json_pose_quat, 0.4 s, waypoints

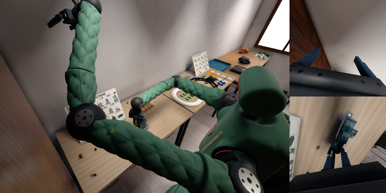R 650 -85 119, 0 0 -100, -96 -28 1, 19. L 1008 76 789, 87 18 -47, 7 -97 -24, 110. Base. Camera 297 570 950, 33 -73 -60, -89 -46 6
{"right": {"position": [0.650, -0.085, 0.119], "rotation": [0.003, 0.801, -0.599, -0.001], "gripper": 0.019}, "left": {"position": [1.008, 0.076, 0.789], "rotation": [0.121, -0.855, 0.030, -0.503], "gripper": 0.110}, "base": [0.000, 0.000, 0.000]}

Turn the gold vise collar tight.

{"right": {"position": [0.655, -0.084, 0.118], "rotation": [0.001, 0.564, -0.826, 0.002], "gripper": 0.034}, "left": {"rotation": [0.120, -0.856, 0.030, -0.503]}}
